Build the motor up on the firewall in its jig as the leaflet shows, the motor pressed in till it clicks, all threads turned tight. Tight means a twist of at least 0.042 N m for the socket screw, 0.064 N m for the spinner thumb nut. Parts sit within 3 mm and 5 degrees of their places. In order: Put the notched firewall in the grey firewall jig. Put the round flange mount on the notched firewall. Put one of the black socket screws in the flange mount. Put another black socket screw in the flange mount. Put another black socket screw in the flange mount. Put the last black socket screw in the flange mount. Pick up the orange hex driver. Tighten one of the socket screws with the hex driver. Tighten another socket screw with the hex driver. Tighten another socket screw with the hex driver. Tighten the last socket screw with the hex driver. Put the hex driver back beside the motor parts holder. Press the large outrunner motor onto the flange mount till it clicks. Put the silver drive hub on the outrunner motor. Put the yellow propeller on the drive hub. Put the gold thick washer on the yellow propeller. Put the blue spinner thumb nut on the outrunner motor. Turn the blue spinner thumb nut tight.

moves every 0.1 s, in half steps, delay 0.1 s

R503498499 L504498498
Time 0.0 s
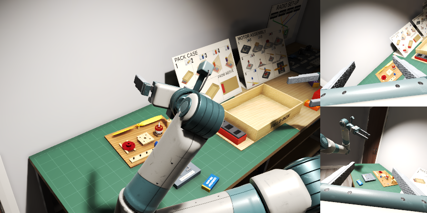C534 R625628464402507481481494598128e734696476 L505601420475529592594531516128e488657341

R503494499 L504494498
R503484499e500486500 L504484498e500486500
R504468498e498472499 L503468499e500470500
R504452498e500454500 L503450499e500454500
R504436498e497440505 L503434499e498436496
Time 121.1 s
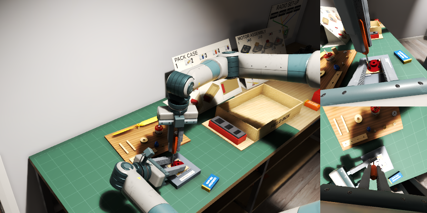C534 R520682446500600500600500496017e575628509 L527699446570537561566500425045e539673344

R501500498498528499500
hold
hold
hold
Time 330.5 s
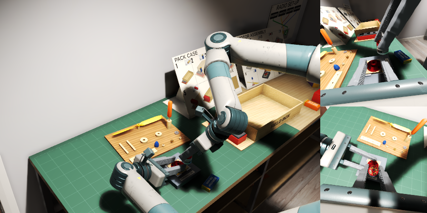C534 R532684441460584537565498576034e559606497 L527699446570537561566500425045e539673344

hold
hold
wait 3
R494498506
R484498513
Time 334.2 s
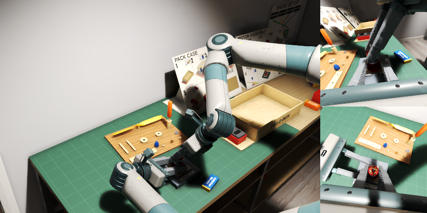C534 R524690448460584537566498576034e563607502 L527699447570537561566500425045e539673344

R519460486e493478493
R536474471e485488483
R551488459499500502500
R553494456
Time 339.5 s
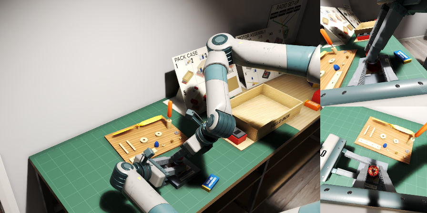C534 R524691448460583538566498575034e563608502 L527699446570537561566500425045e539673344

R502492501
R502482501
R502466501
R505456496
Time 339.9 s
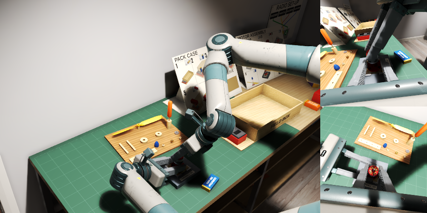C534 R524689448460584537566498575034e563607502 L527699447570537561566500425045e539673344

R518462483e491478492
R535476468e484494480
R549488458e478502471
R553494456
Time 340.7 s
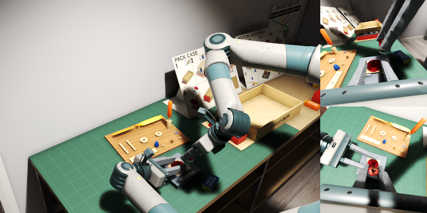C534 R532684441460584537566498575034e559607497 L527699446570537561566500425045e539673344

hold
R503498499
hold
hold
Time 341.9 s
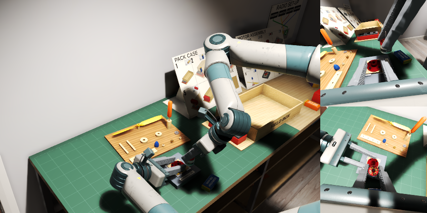C534 R532684441460584537566498575034e559607497 L527699446570537561566500425045e539673344

R473498523497500501500
R467500528496500499500
R464504529
R465506527496500499500
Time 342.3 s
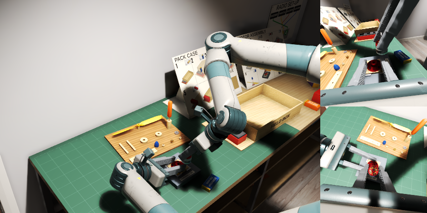C534 R528685444461585536566499575034e562605502 L527699446570537561566500425045e539673344

R474512521
R481516514
R491520506e504506505
R496522502
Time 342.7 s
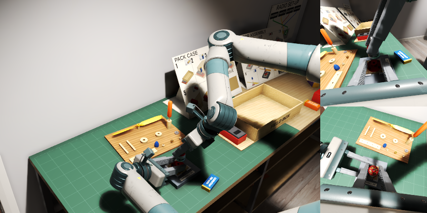C534 R524687447461585534566500575034e564606504 L527699447570537561566500425045e539673344

R500520500
R503516499
R503512499
R503510499
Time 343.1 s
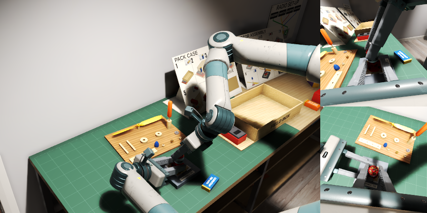C534 R524690448461585534566500575034e564607504 L527699446570537561566500425045e539673344

R501510498
R501508498
R503508499
hold
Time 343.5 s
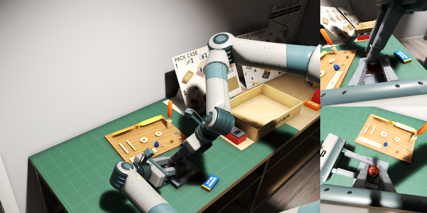C534 R524692448461585534566500575034e564609504 L527699447570537561566500425045e539673344

hold
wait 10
R501500498
R501504498
R501508498
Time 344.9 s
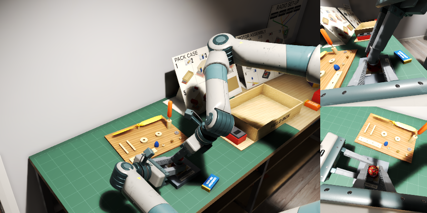C534 R524692448461585534566500575034e564609504 L527699446570537561566500425045e539673344

R501510498
R501514498
R501518498
R501526498
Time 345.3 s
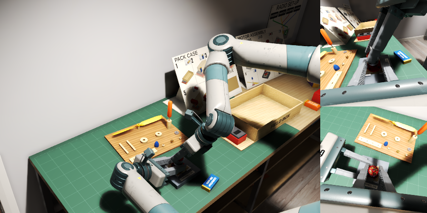C534 R524692448460585535566500575034e564610503 L527699446570537561566500425045e539672344

R501532498
R503532499
R503530499
R503518499
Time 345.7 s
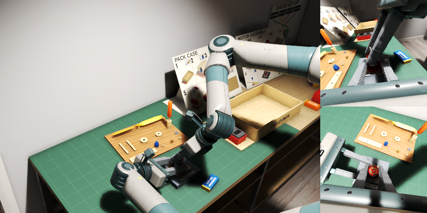C534 R524694448460584535566500575035e564611503 L527699446570537561566500425045e539672345

R503504499
R503498499
R503492499
R501488498
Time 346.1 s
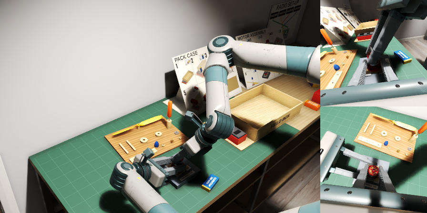C534 R524694448461585535566500575034e564611503 L526699447570537561566500425045e539673345

R501486498e499484502
hold
hold
hold
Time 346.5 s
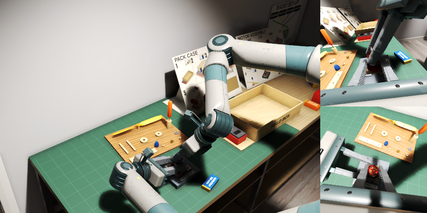C534 R524693448461585534566500575034e564609503 L527699447570536561566500425045e539672344

hold
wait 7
R504494498
R504498498
hold
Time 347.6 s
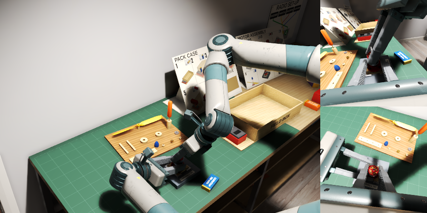C534 R524693448461585534566500575034e564609503 L527699447570536561566500425045e539672345

R504498498500500500514
hold
hold
hold
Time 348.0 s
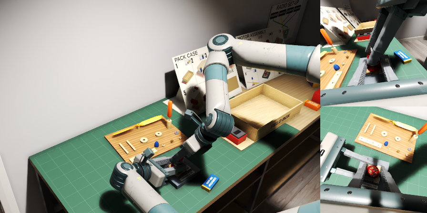C534 R524693448461585534566500575048e564609503 L527699446570537561566500425045e539672344

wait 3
R501496498
R501492498
R501486498
R501478498
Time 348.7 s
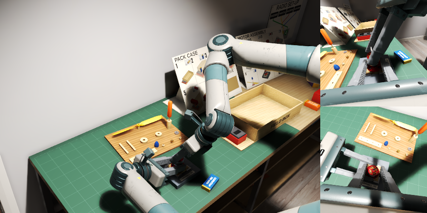C534 R524692448461585534566500575048e564609503 L527699447570537561566500425045e539672344

R502468501 L501498498
R500458500 L499494497
R502446501 L494490491
R502442504500500500486e502458508 L482488481
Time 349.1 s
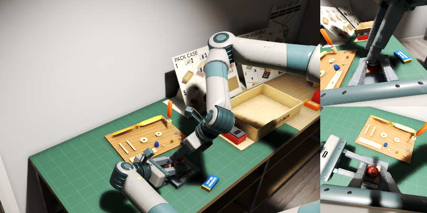C534 R524688448461585534566500575048e565606504 L527699446570537561566500425045e539672344

R503460528500496500500 L462486463
R502486559500492500500 L444484446
R504514596500488500500 L434468440
R505526619498486499500e601494601 L433448439
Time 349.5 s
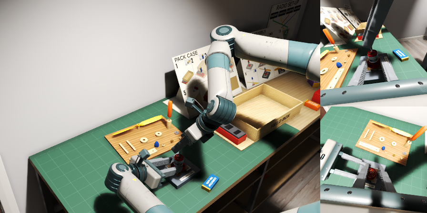C534 R524683454460586533563500577034e570602511 L519697440570537561566500425045e535670341

R506532631500486500500e612492603 L435432442
R506534636500486500500e618492597 L436424441
R506534636500486500500e618496586 L436420441
R504536635500486500500e618496578 L434420440
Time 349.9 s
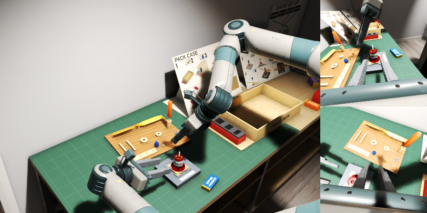C534 R525688472458586530558500581034e588600526 L510688432570537561566500425045e529663337

R505536638500486500500e618496568 L436420441e449438478
R504534635500486500500e610496559 L436420441e449434476
R505528616500486500500 L436420441e447426475
R506524593500486500500 L438422442e447422475
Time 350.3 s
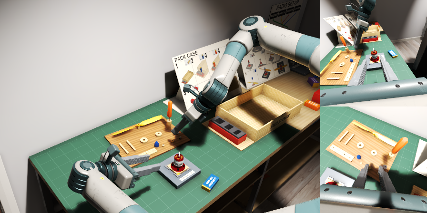C534 R525694493456586526552500585034e605600536 L500676424570537561566500425045e521654333

R505522558 L447434450e457430481
R502524530 L459448461
R502520508 L477468477
R502516501 L490482486
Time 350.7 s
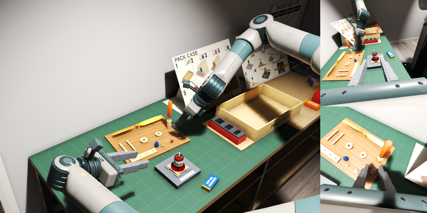C534 R526697503455586524548500588034e611600538 L491667417570537561566500425045e516646329

L497492493
R501504498
hold
hold
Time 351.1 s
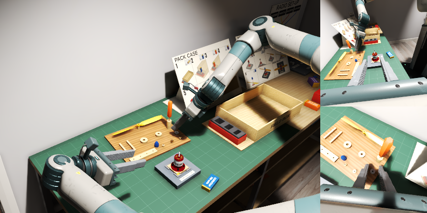C534 R526699503455586524547500588034e611601538 L490665416570537561566500425045e515645329

hold
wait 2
R501510498
R501522498
R500530500
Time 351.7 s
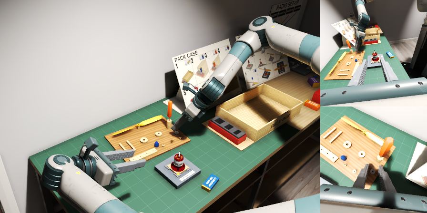C534 R526701503455586524547500588034e610602538 L490665416570537561566500425045e515645329

R500528500
R500522500
R501516498
hold
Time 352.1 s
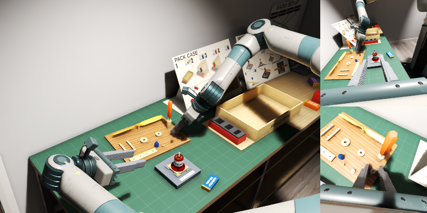C534 R525705503455586524548500588034e610605537 L490665416570537561566500425045e515645329

R502506497
hold
hold
hold
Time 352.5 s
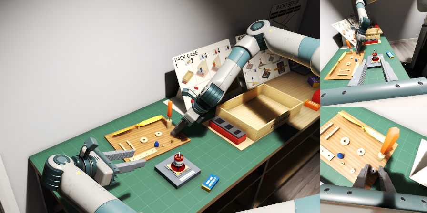C534 R525706503455586524547500588034e610605537 L490665416570537561566500425045e515645329

R501498498500500500466
hold
hold
hold
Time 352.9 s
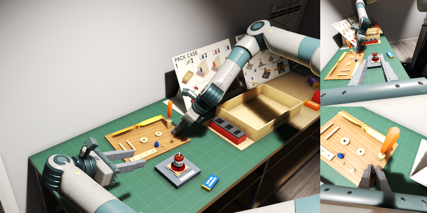C534 R525706503455586524547500588018e610605537 L490665416570537561566500425045e515645329

R501496498
R501494498
R501488498
R501482498
R501474498
R501464498e499478502
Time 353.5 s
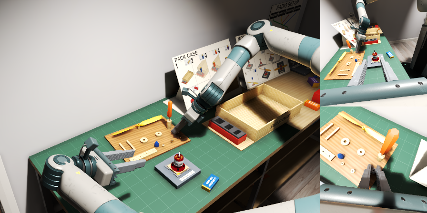C534 R525704503455586524547500588018e610605537 L490665416570537561566500425045e515645329

R501456498e501472503
R501462498
hold
hold
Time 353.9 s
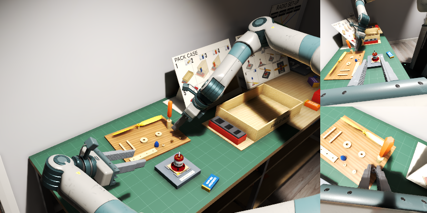C534 R525699503455586524547500588018e611601538 L490665416570537561566500425045e515645329

hold
hold
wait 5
R502490479500492500500
R503484459500486500500
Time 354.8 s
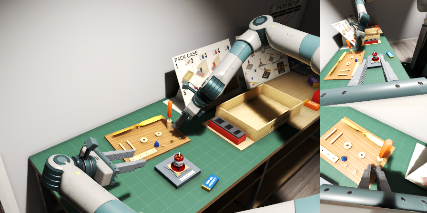C534 R525698503455586524547500588018e611601538 L490665416570537561566500425045e515645329

R505470427500480500500
R508462402500478500500e461488483
R510454384500476500500e449484478
R511452375500476500500e440480475
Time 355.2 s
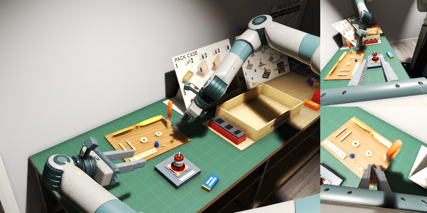C534 R526695493453586519539500592018e607599536 L490665416570537561566500425045e515645329

R510452372500476500500e433484467
R511452371500476500500e428480464
R512450373500476500500
R513450372500476500500
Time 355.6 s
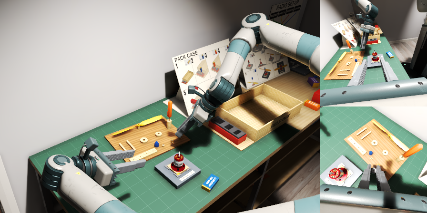C534 R527687474451586514527500596018e597596532 L490665416570537561566500425045e515645329

R513450372498478499500
R512452376498478499500e421478445
R510458391500476500500
R508468412500478500500
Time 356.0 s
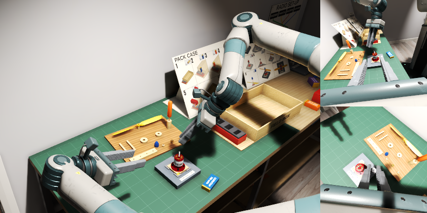C534 R528680455450586507515500599018e585593524 L490665416570537561566500425045e515645329

R507484442500482500500
R504500469
R504508486
R502510497
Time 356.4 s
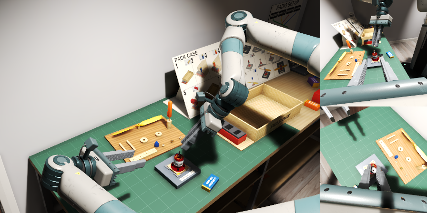C534 R529678445449586503506500600018e581593521 L490665416570537561566500425045e515645329

hold
hold
hold
hold
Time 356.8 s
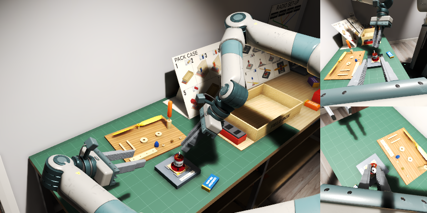C534 R529679445449586502505500600018e581594521 L490665416570537561566500425045e515645329

hold
hold
R503500499
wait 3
R490500501
R477504502
R472506503e493498493
R474506502e493498493
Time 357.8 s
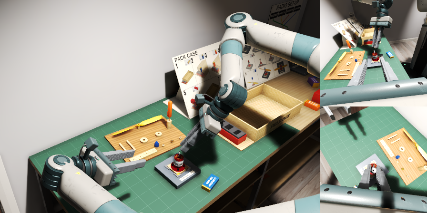C534 R526680446450586503505500600018e581594521 L490665416570537561566500425045e515645329

R484504502
R492502502
hold
R498500499
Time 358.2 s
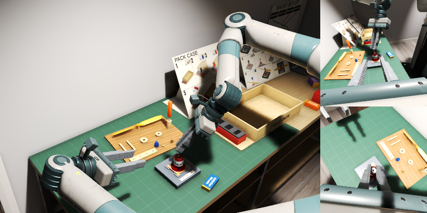C534 R524681446450586502505500600018e580594521 L490665416570537561566500425045e515645329

R501502498
R501504498
R501506498
R501508498
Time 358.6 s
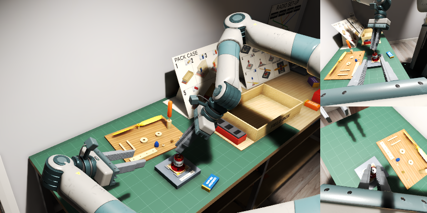C534 R524681446449586502505500600018e580594521 L490665416570537561566500425045e515645329

R503508499
R503508499
R503506499
hold
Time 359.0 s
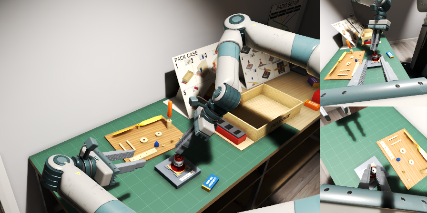C534 R524683446449586502505500600018e580596521 L490665416570537561566500425045e515645329

hold
R503504499
R503510499
R503512499
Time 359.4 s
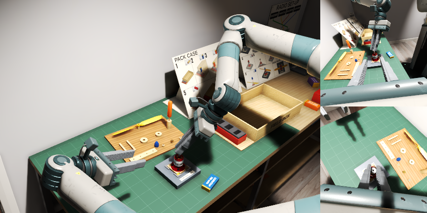C534 R524684446449586502505500600018e580596521 L490665416570537561566500425045e515645329

R503512499
R503512499
R503512499
R503514499
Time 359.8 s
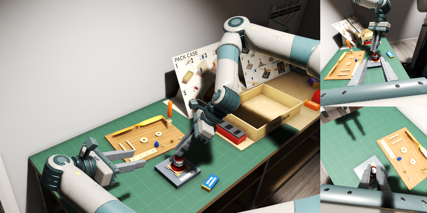C534 R524686446449586502505500600018e580598521 L490665416570537561566500425045e515645329

R503514499
R501512498e494506494
R501508498
hold
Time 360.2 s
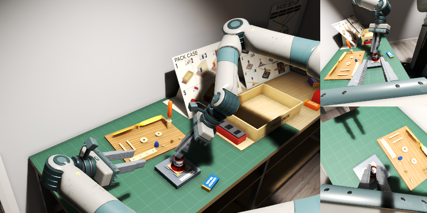C534 R524688446449586502505500600018e580600520 L490666416570537561566500425045e515645329

R503500499500500500514
hold
hold
hold
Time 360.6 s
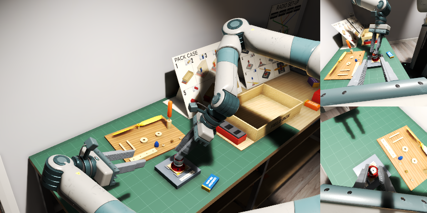C534 R524688446449586502505500600032e580599520 L490665416570537561566500425045e515646329

R501498498
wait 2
R501494498
R501488498
R501480498
R503472499
R503460499
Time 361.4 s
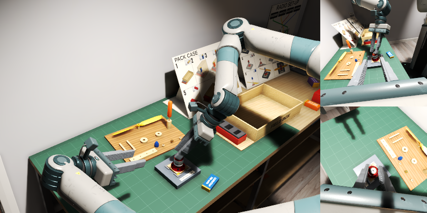C534 R523686446449586502505500600032e580598520 L490665416570537561566500425045e515645329

R499452504e505460503
R483460525501492498500
R465474549501482498500
R445490579501474498500
